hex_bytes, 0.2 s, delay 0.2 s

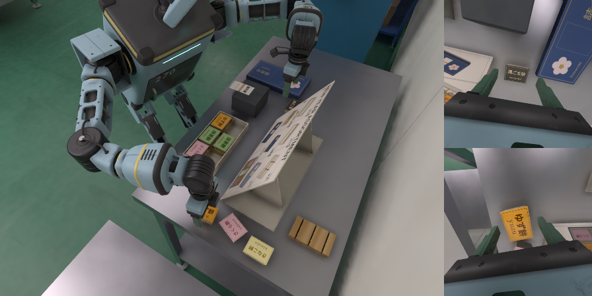R -55 788 359, 1 100 -1, 37 0 93, 80. L 260 713 829, 1 100 0, 54 -1 84, 80. Base. Camera 1677, 0 80 60, 100 0 0

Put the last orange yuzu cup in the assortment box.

800800800800800800967800800800800800800454800800800
